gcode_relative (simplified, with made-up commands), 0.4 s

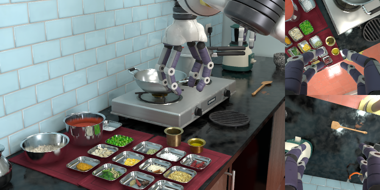R 517 -868 239, 0 0 -100, 0 100 0, 202, tips 29 -117 235, 29 116 235, -29 116 235, -29 -116 235. L 670 147 249, -2 1 -100, -69 -73 1, 70, tips 29 50 235, 29 -46 235, -29 -46 235, -29 46 235. Camera 390 1494 655, 29 -90 -31, -95 -31 -1

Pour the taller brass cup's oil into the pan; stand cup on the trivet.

T2 G91 G1 X28.8 Y-5.1 Z-61.9 A0.0 B-0.1 C-3.4 S60.5
T2 M100 (thumb) 0.0 -7.1 0.5
T2 M100 (index) 0.0 -4.7 1.1
T2 M100 (middle) 0.0 -4.7 1.1
T2 M100 (ring) 0.0 4.7 1.1
